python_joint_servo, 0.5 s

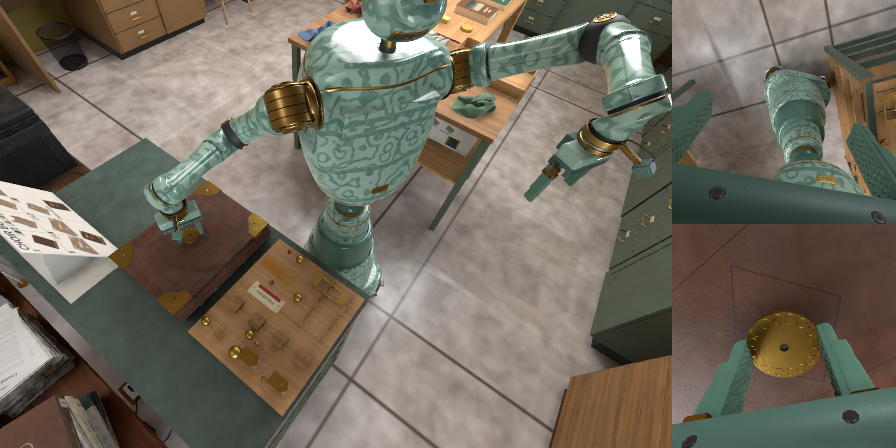R joints -43 15 67 113 91 -124 -10, 11 -572 113, 0 1 -100, 12 -99 -1, 53. L joints 134 35 -113 91 161 -114 88, 444 194 508, 1 0 -100, 0 -100 0, 110. Torso joints 488. Base. Camera 638 -447 1008, -46 29 -84, 41 91 8
right.servo_j([-0.756, 0.265, 1.172, 1.965, 1.591, -2.171, -0.180])
right.gripper.move(0.053)
left.servo_j([2.342, 0.610, -1.968, 1.586, 2.811, -1.989, 1.528])
left.gripper.move(0.110)
torso.move(0.488)
base.move(0.000, 0.000, 0.000)

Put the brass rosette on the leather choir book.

right.servo_j([-0.726, 0.247, 1.154, 1.935, 1.529, -2.137, -0.229])
right.gripper.move(0.043)
